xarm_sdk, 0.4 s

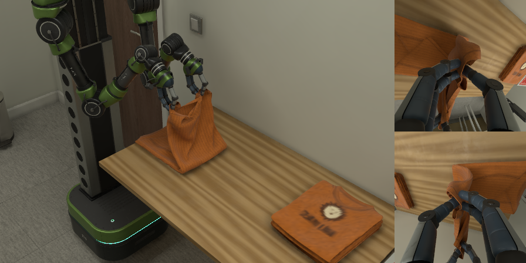R 476 31 1057, 32 2 -95, -95 -5 -32, 0, tips 0 -8 146, 12 5 147, -12 5 146. L 476 195 1056, 30 8 -95, 92 24 31, 0, tips 0 9 146, 12 -7 146, -12 -5 147. Base. Camera 1774 -1029 2109, -60 56 -58, 68 73 0
right.set_servo_cartesian([476.4, 30.5, 1056.5, -161.5, 0.0, -86.9])
right.set_gripper_position(0)
right.move_thumb(0.0, -7.7, 145.8)
right.move_index(11.5, 5.4, 147.3)
right.move_middle(-11.5, 4.7, 146.3)
left.set_servo_cartesian([475.6, 194.7, 1056.2, 161.7, 0.2, 104.8])
left.set_gripper_position(0)
left.move_thumb(0.0, 9.0, 145.8)
left.move_index(11.5, -7.2, 146.2)
left.move_middle(-11.5, -5.2, 146.7)
base.move(0.0, 0.0, 0.0)

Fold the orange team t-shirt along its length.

right.set_servo_cartesian([483.2, 30.5, 1053.2, -162.0, 0.0, -86.9])
right.move_thumb(0.0, 9.4, 137.0)
right.move_index(11.5, -8.3, 140.8)
right.move_middle(-11.5, -6.8, 140.4)
left.set_servo_cartesian([482.4, 194.6, 1053.0, 162.1, 0.0, 104.8])
left.move_thumb(0.0, -7.3, 137.9)
left.move_index(11.5, 4.4, 141.1)
left.move_middle(-11.5, 7.5, 140.7)
base.move(-0.1, 0.0, 0.0)
